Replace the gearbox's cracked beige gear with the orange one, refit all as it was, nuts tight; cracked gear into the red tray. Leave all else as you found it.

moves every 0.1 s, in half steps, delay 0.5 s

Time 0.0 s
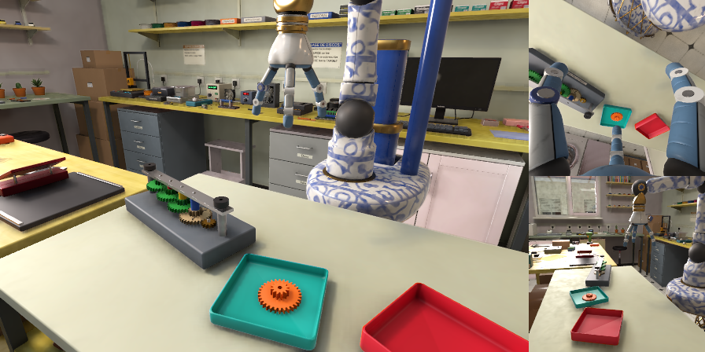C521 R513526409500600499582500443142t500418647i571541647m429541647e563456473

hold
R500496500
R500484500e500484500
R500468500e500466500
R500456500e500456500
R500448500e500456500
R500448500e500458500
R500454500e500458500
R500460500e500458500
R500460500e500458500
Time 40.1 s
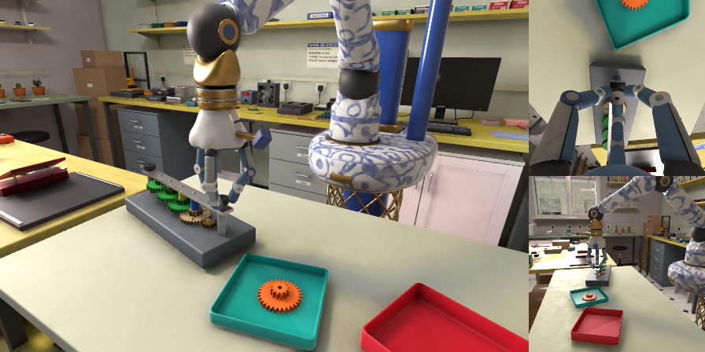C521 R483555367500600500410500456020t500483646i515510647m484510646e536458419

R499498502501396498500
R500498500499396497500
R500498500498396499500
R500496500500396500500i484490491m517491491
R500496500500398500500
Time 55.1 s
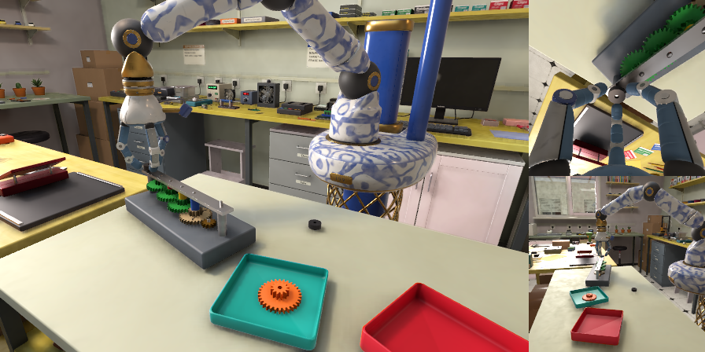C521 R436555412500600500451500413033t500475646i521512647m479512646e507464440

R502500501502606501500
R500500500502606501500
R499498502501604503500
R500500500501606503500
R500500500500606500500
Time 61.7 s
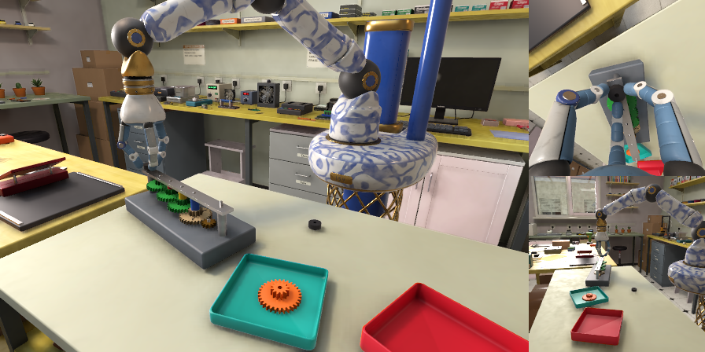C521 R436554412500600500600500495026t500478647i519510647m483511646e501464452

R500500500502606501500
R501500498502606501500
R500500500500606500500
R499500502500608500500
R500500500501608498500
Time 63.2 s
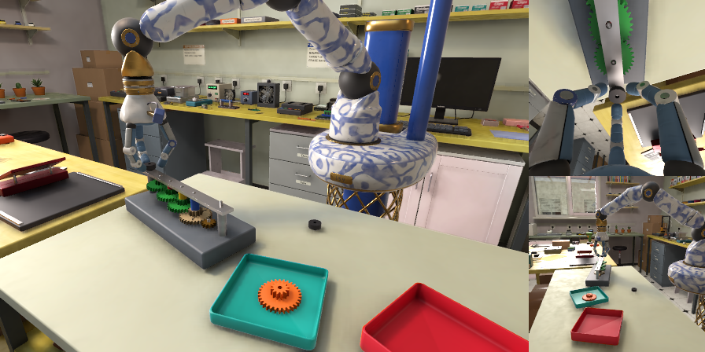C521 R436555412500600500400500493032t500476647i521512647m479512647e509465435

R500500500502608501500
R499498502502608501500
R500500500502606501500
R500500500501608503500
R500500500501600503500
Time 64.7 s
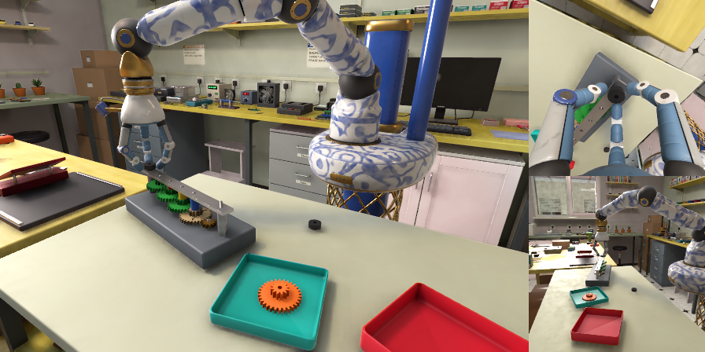C521 R436555412500600500560500580032t500476647i521512647m479512647e514472422

R502500501500494500500t500507497i493495496m507495496
R500500500500482500500t500512495i487492493m513492492
R500500500500464500500t500514494i484490491m516491490
R500498500498434499500
R500498500498408499500
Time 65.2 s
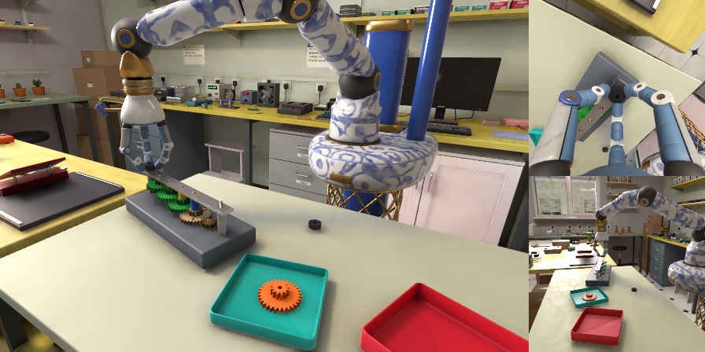C521 R437555412500600500559500581023t500480647i517510647m484510647e514472422

R500498500498396499500m516493491
R500498500500392500500e496490514
R500498500500394500500
R500498500498394499500
R500498500498392499500
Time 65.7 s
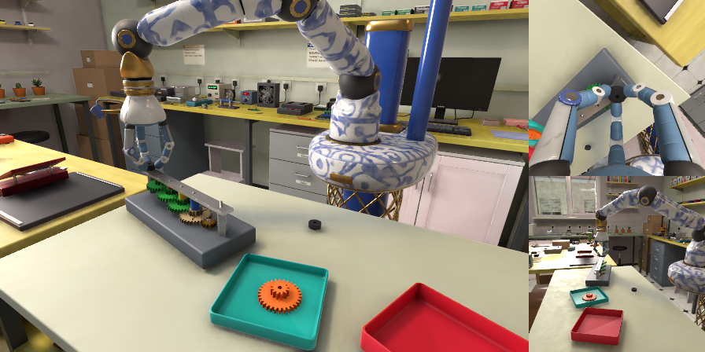C521 R437555412500600500533500594020t500482646i516510646m485508646e514471424

R500498500498392499500
R500498500498394499500
R500498500498392499500
R501498498498392499500i486489491m517493491
R501498498500394500500
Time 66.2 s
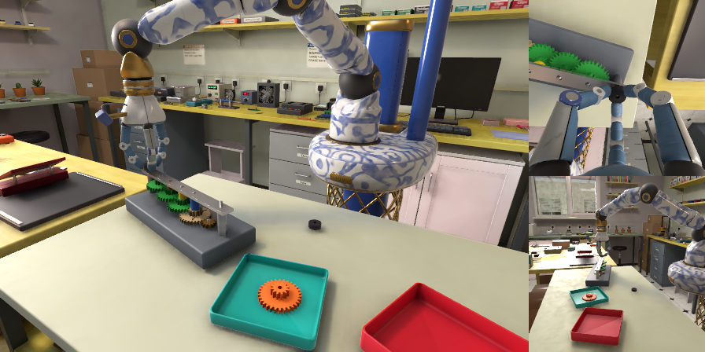C521 R437555412500600500440500580020t500482646i516510646m485509646e512468429

R501498498500394500500
R501498498498392499500
R501498498498392499500
R503498499498394499500
R503498499498394499500
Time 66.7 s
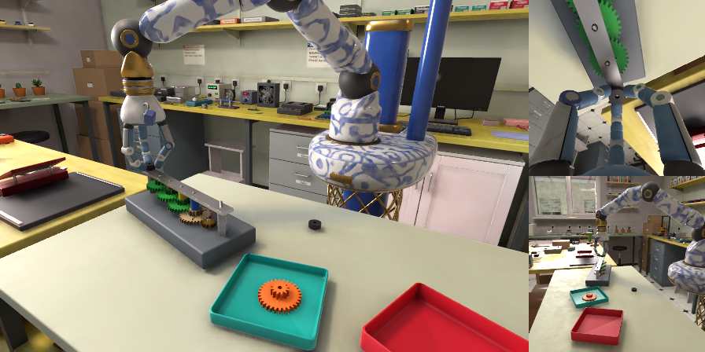C521 R436555412500600500400500491020t500482646i516510646m484509646e509465435

R503498499498394499500i486489491m518494491e493498515
R504498498500392500500
R504498498500394500500
R503498499498394499500
R504498500498392499500
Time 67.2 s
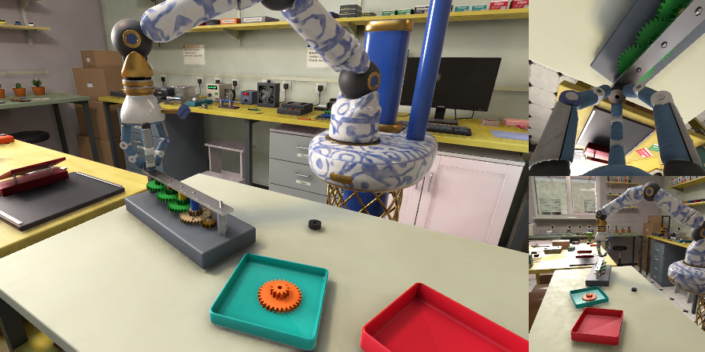C521 R436555412500600500454500411020t500482646i516510646m484509646e507464441

R504498501498392499500
R504498501501392498500
R504498501500394500500
R503498499498394499500
R502498501498394499500
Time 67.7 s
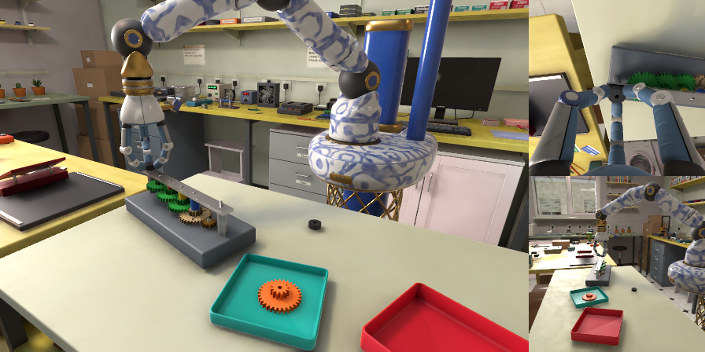C521 R436555412500600500549500413020t500482646i516509646m485509646e504463446

R502498501498400499500
R502498501500436500500
R502498501500478500500
Rt500510496i486492493m513495494
Rt500508496i488493494m510496495
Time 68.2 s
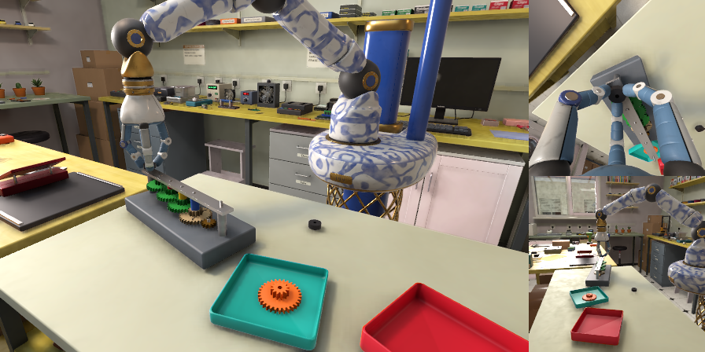C521 R436555412500600500600500494020t500482646i517509646m486509646e501464452

hold
Rm511496495
Rt500504498i494496497m506498497
R502496501500502500500t500501500i499500500m501500500
R502496501500512500500t500499500i501501500m499501500
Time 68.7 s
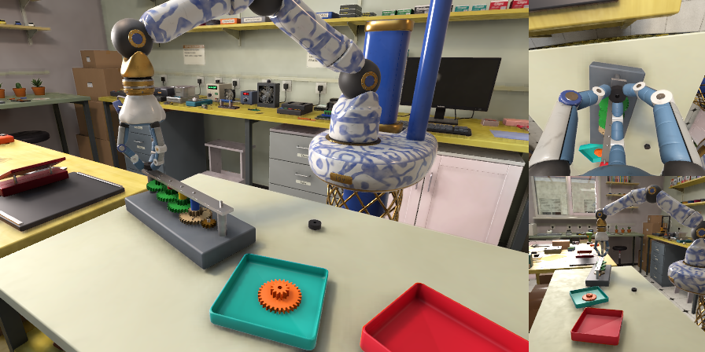C521 R436555412500600500591500541020t500481646i517509646m486510646e500465455

R502498501500528500500t500499500i501501500m499501500
R500498500500554500500t500498500i502501500m498501500
R500498500501582498500t500498500i502502500m498501500
R500500500503600499500t500497500i503502500m497502500
R500500500502606501500t500498500i501501500m496502500
R500500500502608501500i501501500
R499500502502608501500i500501500
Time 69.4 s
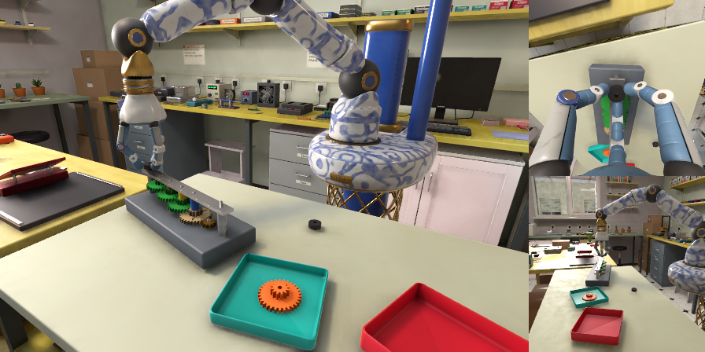C521 R437554412500600500596500527025t500478647i519509647m484510646e500464454

R500500500500606500500
R502500501500606500500
R502500501503606499500
R500500500503608499500m499499500
R500500500500608500500
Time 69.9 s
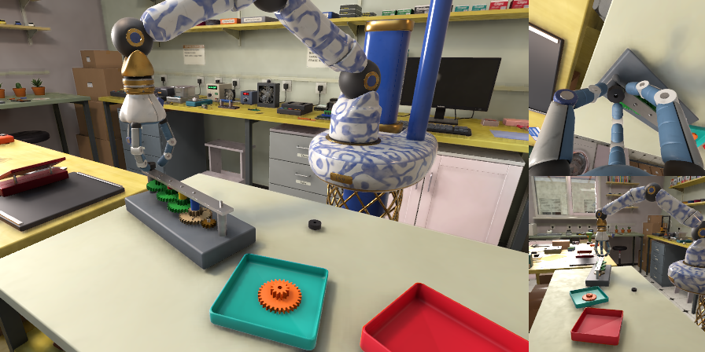C521 R437554412500600500578500437032t500476647i521511647m480513647e503464449

R500498500500608500500
R500498500502606501500
R500500500502606501500
R500500500502606501500
R499500502500608500500e511508472
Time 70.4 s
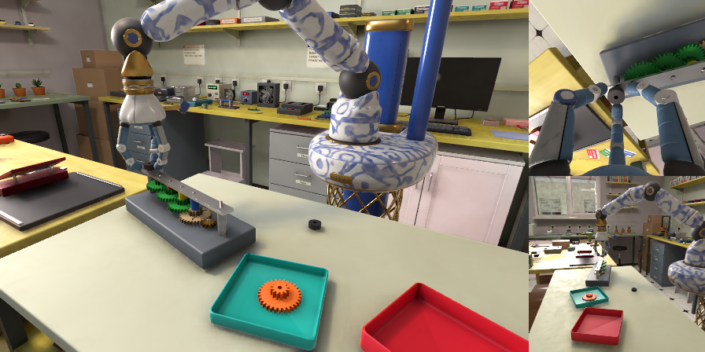C521 R437554412501600500489500401032t500476647i521512647m479512647e505463443

R500500500500608500500
R500500500502608501500
R500500500502606501500
R500500500500606500500
R500500500500606500500
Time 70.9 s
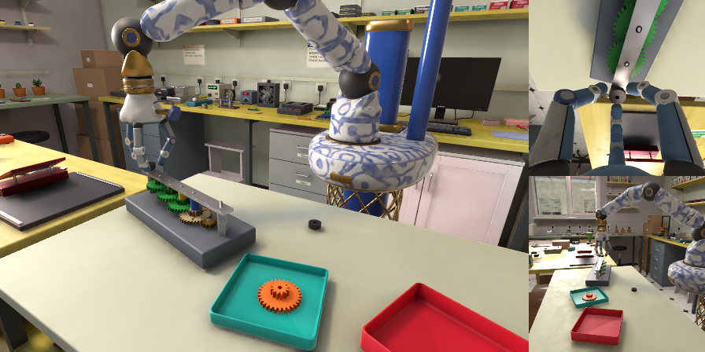C521 R437554412500600500411500455032t500476647i521512647m479512647e508464438

R500500500502606501500
R500500500502606501500
R500500500502608501500
R500500500500608500500
R500500500500606500500
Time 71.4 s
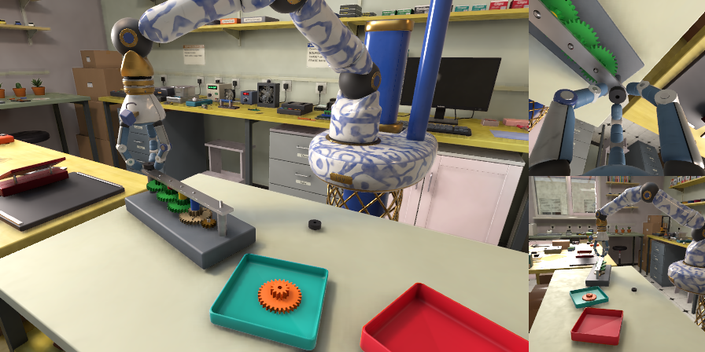C521 R437554412500600500414501552033t500476647i521512647m479512647e511466431

R502500501502606501500
R500498500502606501500
R500500500500584500500
R500500500500542500500
hold
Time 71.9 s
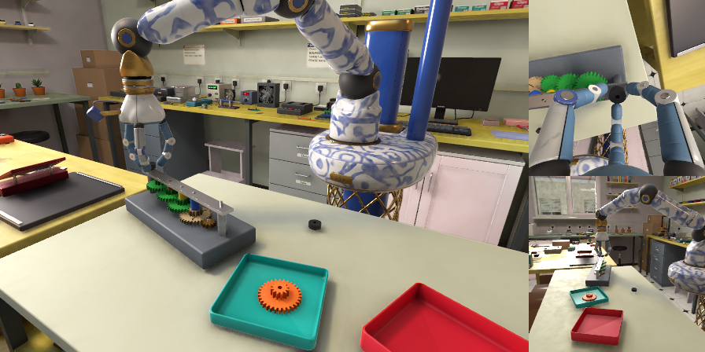C521 R437555412500600500498500600033t500476647i521512647m479512647e513469426

hold
R499500502
hold
hold
hold
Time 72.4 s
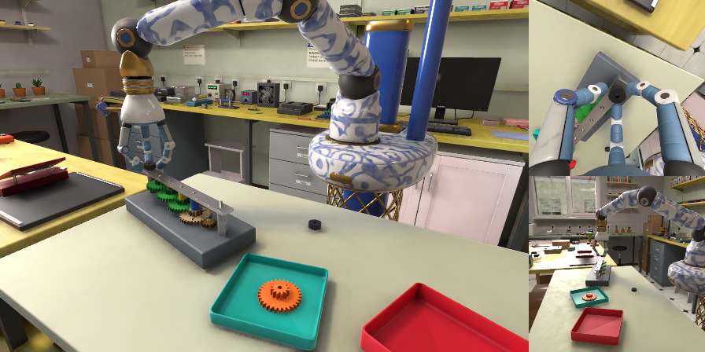C521 R437555412500600500561500579033t500476647i521512647m479512647e514472422

hold
Rt500506500i495498500m505498500
R501500503500498500500
Rt500506500i495497500
R500500500500496500500t500501500i495497500m505497500
R500500500i499499500m504497500
R500500500501494498500t500503499i498498499m501499499
R500500500501482498500t500509497i492495496m507496496
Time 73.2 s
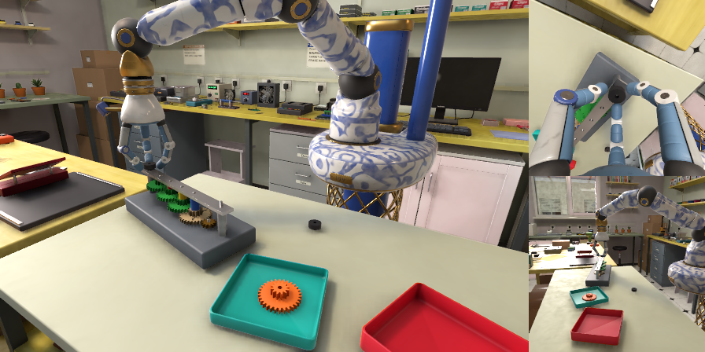C521 R437555412500600500561500579031t500477647i521512647m479512647e514472422

R500500500500464500500t500513495i487492493m512494494
R502500501499434502500m512494494
R502500501500408500500i488492493m512493493e498490511
R502500501499396497500t500513494i486491492m514492492
R502500501498392499500t500514493i484490491m515492492
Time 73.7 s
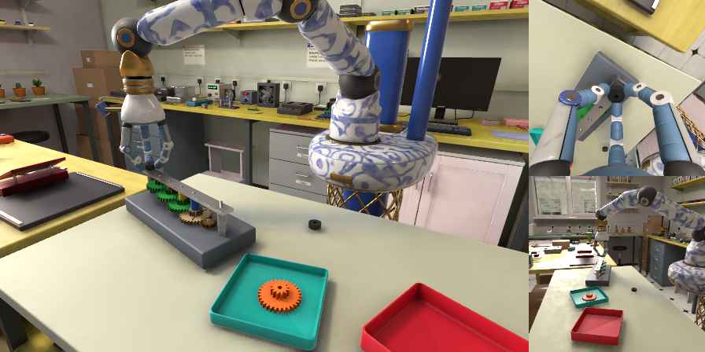C521 R437555412501600500558500581023t500480648i517510647m484509647e514472422

R502498501498392499500t500515493m515491492
R502498501500392500500m515491491
R502500501498392499500t500514493
R502498501498392499500
R502498501499394497500
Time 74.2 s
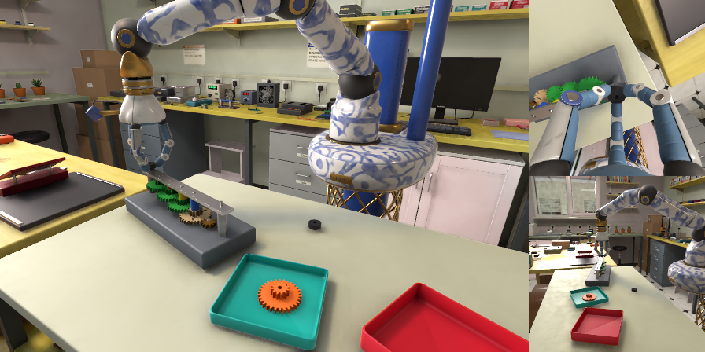C521 R436555412500600500496500600020t500481647i516509647m485509646e513470425

R502498501500394500500
R502498501500392500500
R502498501498392499500
R501498503499392497500
R501498503498392499500e492498516
